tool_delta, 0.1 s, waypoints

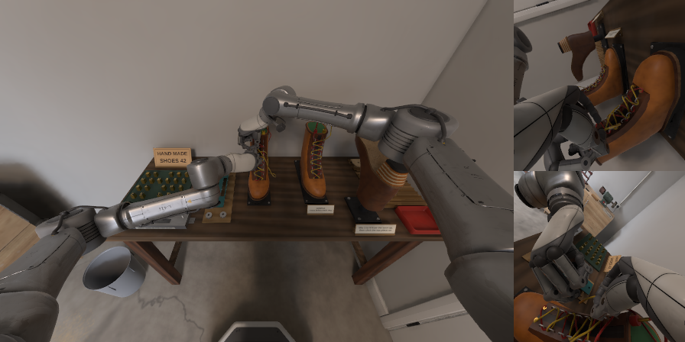R -28 401 579, 0 98 18, -100 -1 2, 0, tips 19 45 123, 19 57 124, 7 49 68, -11 47 60. L -32 412 542, 7 31 95, -100 0 8, 5, tips 17 -35 122, 18 -67 124, 7 -47 80, -11 -44 71. Base. Head 0 42. Camera 611, 0 67 74, 100 0 0

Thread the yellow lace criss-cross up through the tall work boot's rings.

R500500500t501508497i501492496m500499501r500499500 L500496516500490501499t500500500i500500500m500500500r500500499 B500500500 E496499
